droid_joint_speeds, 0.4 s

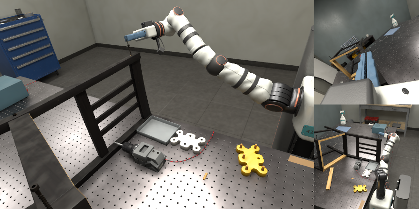R joints 148 60 35 15 -88 -32, 245 -712 395, 92 -38 2, -36 -88 -31, 3. Torso joints 529. Camera 876 -182 627, -68 -47 -56, -51 86 -10

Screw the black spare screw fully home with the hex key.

[-0.38, 0.02, 0.34, 0.07, -0.08, 0.04, 0.98, 0.000]
